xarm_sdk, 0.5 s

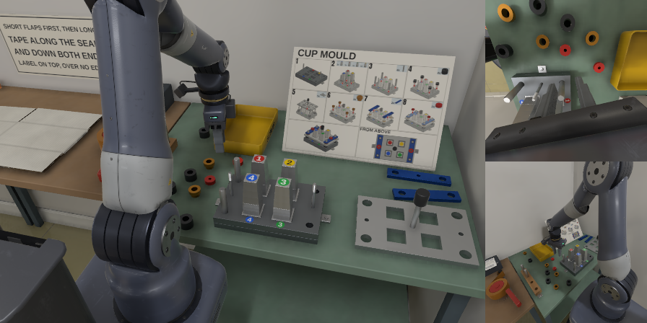R 444 -4 139, 0 -1 -100, 97 25 0, 34. Base. Camera -297 -297 681, 76 24 -61, 27 -96 -5
arm.set_servo_cartesian([444.0, -3.9, 139.1, 180.0, 0.7, 104.5])
arm.set_gripper_position(263)
base.move(0.0, 0.0, 0.0)

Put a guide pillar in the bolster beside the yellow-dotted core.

arm.set_servo_cartesian([478.6, 114.0, 140.8, 180.0, 0.6, 104.6])
